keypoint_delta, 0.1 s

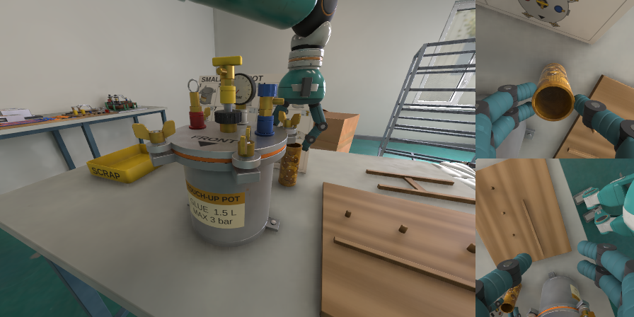R 210 -58 51, 0 100 0, -65 0 -76, 47, tips 0 -33 145, 12 32 147, -12 32 147. L 125 116 342, 0 100 -1, 99 0 -11, 36, tips 0 27 145, 12 -26 146, -12 -27 147. Base. Head 13 24. Camera 223, 0 41 91, 100 0 0

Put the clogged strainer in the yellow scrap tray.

R500500500503500503497500496t500500500i500500500m500500500 L496473500486500502514500498t500489497i500508498m500509498 B500500500
